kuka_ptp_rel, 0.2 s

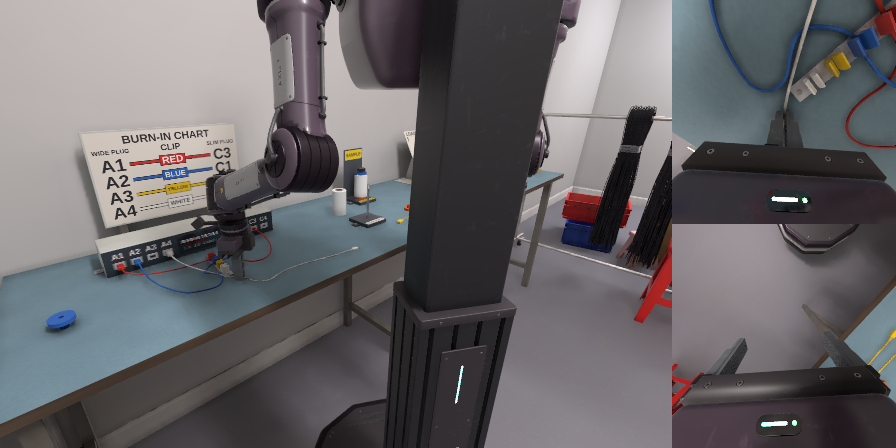R joints -6 -5 36 99 -3 -91 -8, 348 -423 895, 0 0 -100, 42 91 0, 110. L joints -24 -1 31 93 -33 -68 -105, 254 377 792, 0 0 -100, 96 -30 0, 3. Torso joints 916. Base. Camera -533 278 1230, 91 -18 -37, -20 -98 -1

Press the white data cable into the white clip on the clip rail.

L: GRIP(0.0)
